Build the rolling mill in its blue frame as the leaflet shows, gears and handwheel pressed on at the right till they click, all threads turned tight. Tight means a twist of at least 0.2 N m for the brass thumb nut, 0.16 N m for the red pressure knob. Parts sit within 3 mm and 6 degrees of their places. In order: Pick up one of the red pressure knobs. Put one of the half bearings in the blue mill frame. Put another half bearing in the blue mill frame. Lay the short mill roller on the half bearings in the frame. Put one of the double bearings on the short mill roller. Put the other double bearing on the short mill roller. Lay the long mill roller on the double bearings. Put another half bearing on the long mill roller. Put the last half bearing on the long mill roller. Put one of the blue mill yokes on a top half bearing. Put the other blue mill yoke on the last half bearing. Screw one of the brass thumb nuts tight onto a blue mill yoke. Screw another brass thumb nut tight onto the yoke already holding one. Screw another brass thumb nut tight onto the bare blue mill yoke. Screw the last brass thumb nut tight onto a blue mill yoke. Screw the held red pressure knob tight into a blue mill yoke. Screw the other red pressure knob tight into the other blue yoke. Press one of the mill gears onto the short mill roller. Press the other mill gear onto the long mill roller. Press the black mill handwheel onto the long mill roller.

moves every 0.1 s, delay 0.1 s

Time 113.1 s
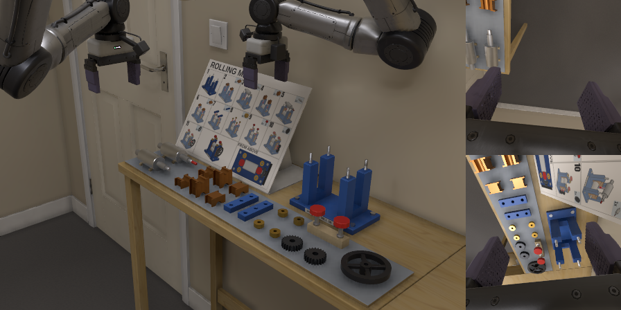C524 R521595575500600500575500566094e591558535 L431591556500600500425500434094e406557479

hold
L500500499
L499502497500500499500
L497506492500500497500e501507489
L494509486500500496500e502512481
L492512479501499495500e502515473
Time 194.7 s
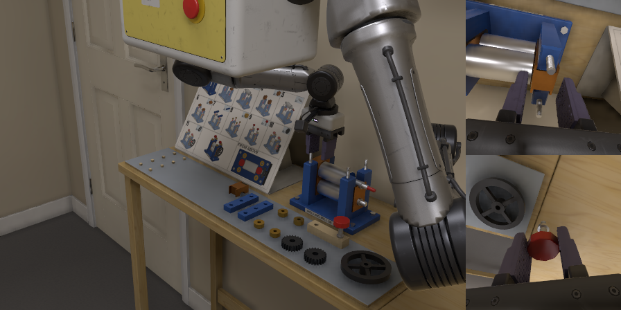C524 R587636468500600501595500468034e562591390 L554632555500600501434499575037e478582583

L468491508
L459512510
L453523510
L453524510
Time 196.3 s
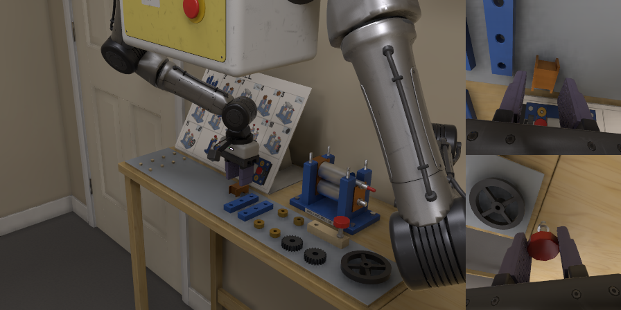C524 R587636468500600501595500468034e562591390 L505657566500600500435500576041e434575587

hold
hold
L500508500500499501500
L500516500
L500513499
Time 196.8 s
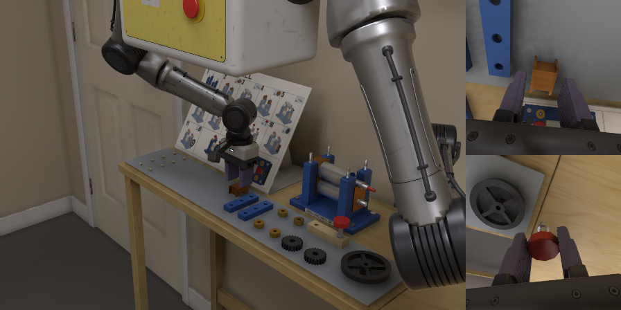C524 R586636468500600501595500468034e562591390 L505659566499600500434500575041e435575587

hold
hold
L500500500
L500500499500500500460
hold
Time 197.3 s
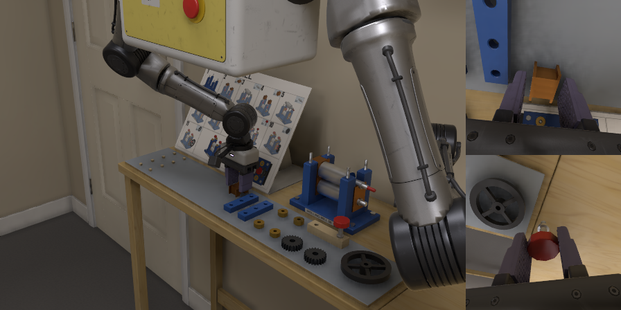C524 R587636468500600501595500468034e562591390 L505661566499600500434500575041e435577586

hold
hold
hold
hold
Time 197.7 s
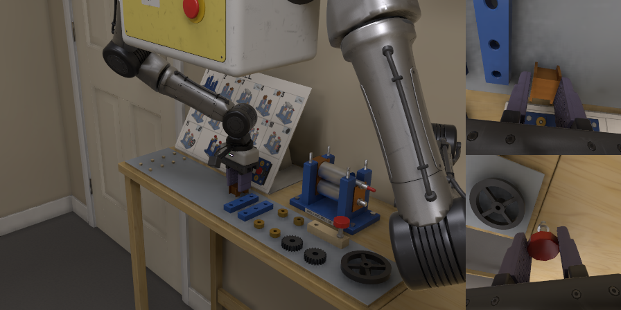C524 R587636468500600501595500468034e562591390 L504661566499600500434500575029e435577585

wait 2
L500498500
L500488500
L500474501e496488510
L501459501e494482515
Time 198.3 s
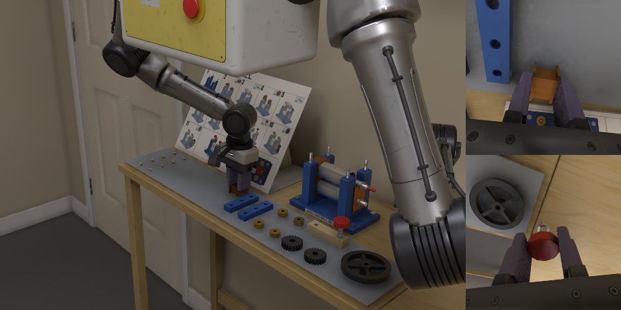C524 R587636468500600501595500468034e562591390 L504659566499600500434500575029e435576586

L502449500
L509447496
L518451492
L531461485
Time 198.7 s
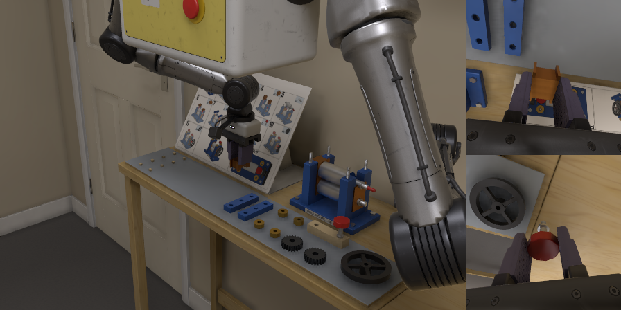C524 R586636468500600501595501468034e562591390 L506640565500600500434500575029e433569592

L542471480
L548479477
L550483477
L549484477e555515490
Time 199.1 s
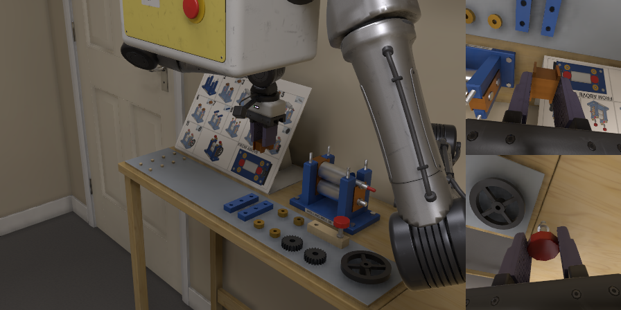C524 R587636468500600500595500468034e562591390 L522626558499600500434499575029e448575591

L549484477e556511489
L550483477
L549483477
L549483477
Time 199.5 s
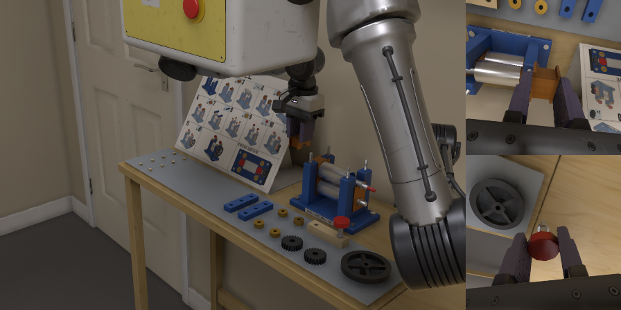C524 R587636468500600500595500468034e562591390 L543620548499600500434499575029e471580586

L549485477
L549489477
L546498478
L532519485
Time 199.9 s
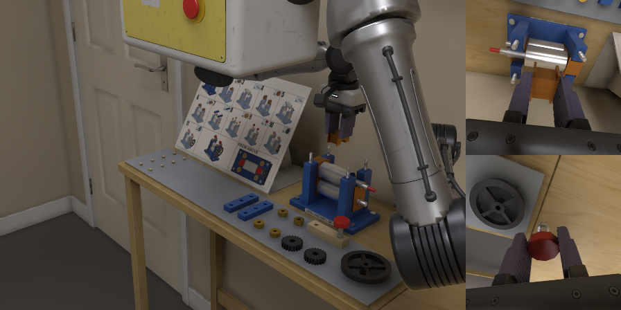C524 R586636468500600500595500468034e562591390 L564614538499600500434499575029e494581577

L516539492e509506486
L504541498e498507491
L500530500e496506494
L500516500
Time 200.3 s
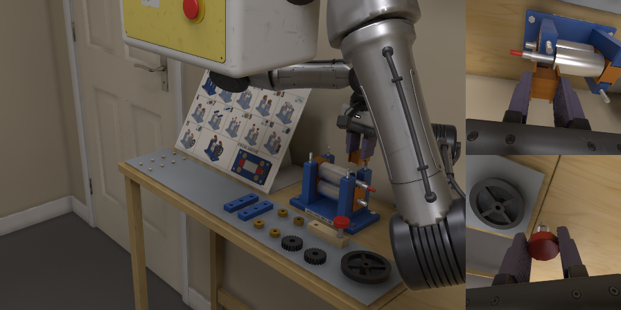C524 R586636468500600501595500468034e562591390 L573627534499600500434499575029e500583570

hold
hold
hold
L499505501
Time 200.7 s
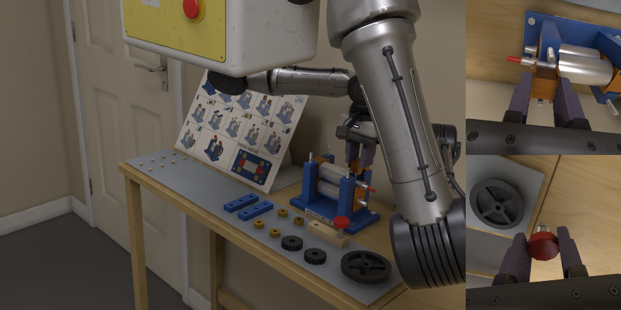C524 R587636468500600501595500468034e562591390 L573630534499600500434500575029e500584570

L499510500
L499512500
L500511499
L501511500
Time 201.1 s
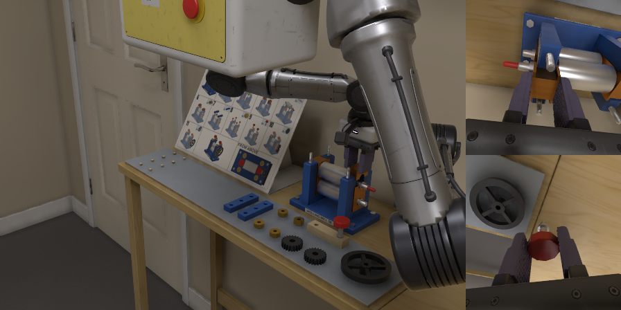C524 R586636468500600501595500468034e562591390 L573634534499600500434500575029e499584569

L500509500
hold
hold
hold
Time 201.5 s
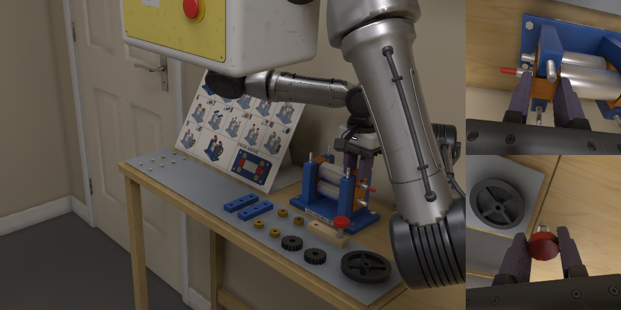C524 R586636468500600501595500468034e562591390 L573637534499600500434500575029e499585568

L501500500500500500510
L501500500500500500508
hold
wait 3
L499495500
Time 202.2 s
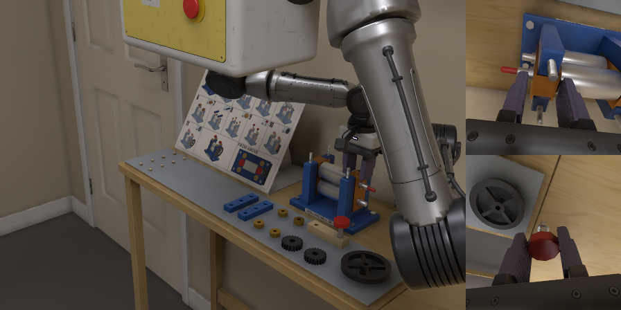C524 R587636468500600501595500468034e562591390 L573637534499600500434500575037e499585568

L499484500
L496473502
L488466504
L474475506
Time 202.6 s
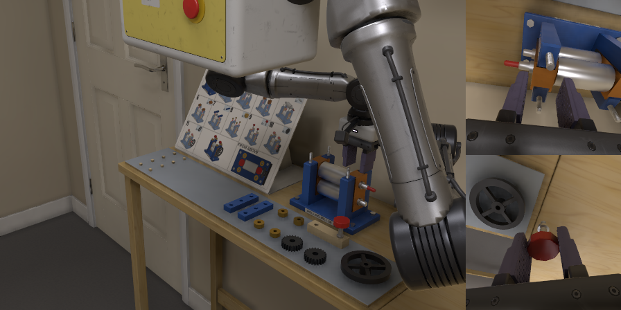C524 R587636468500600501595500468034e562591390 L572629534500600500434500575037e498584571

L460494508e468501519
L451509510
L449513512
L450513511
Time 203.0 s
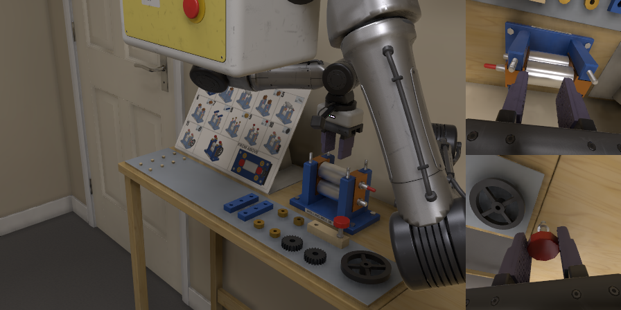C524 R587636468500600501595501468034e562591390 L557626537500600500434500575037e486584577

L450513511
L450513511
L450513512
L450513512e452488512
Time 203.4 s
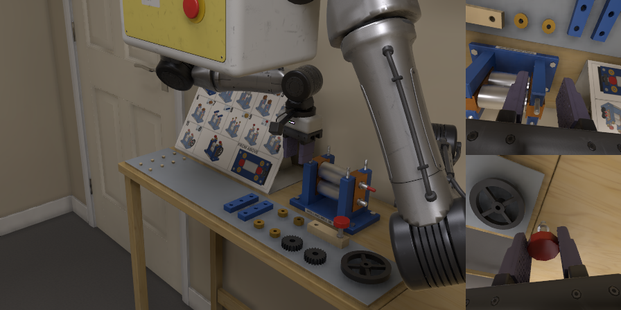C524 R587636468500600501595501468034e562591390 L533632543500600500434500575037e460583584

L451513511e453485512
L453518511
L457526509
L468535507
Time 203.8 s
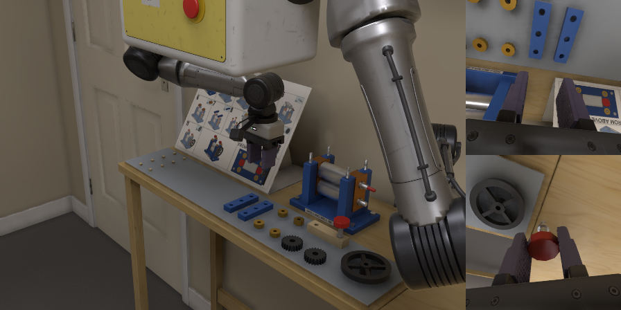C524 R586636468500600501595501468034e562591390 L513639548499600500434500575037e441578587

L484543504
L495541501
L499532500
L499519500
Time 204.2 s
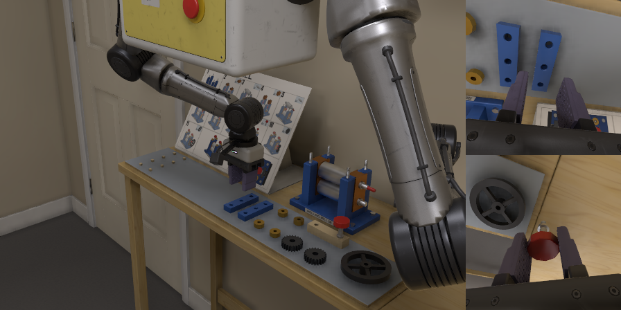C524 R587636468500600500595500468034e562591390 L506654549499600500434500575037e438580584

L500508501
hold
hold
hold
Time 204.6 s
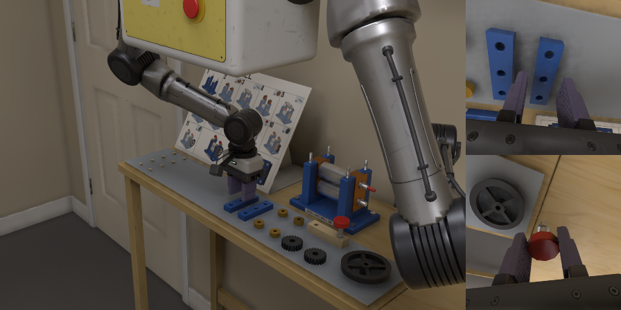C524 R587636468500600501595500468034e562591390 L506659549499600500434500575037e439581582

L500506500500500499500
L500513500
L500515499e504504498
L500513499
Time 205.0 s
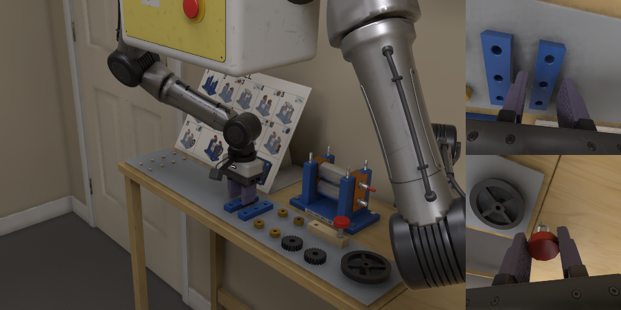C524 R586636468500600501595500468034e562591390 L506662549500600500434500575037e439582581

L500507500
hold
hold
L500500501
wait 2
